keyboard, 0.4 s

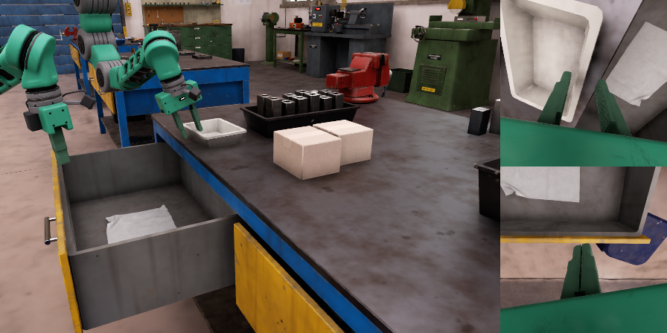R -405 305 814, 8 100 4, 66 -2 -75, 0. L -167 318 1097, 25 96 15, -82 30 -50, 38. Base. Camera 603, 0 36 93, 100 1 0

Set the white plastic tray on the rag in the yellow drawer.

L> d4 f15 w2 x24
